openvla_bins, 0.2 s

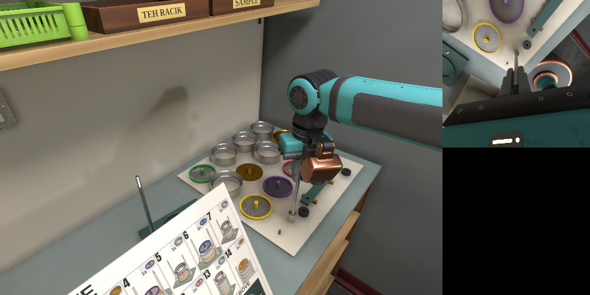R 198 72 649, 3 83 56, 99 -10 9, 10. Base. Camera 1407, -3 -83 -56

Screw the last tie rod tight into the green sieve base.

124 119 122 128 127 127 0 128 128 128
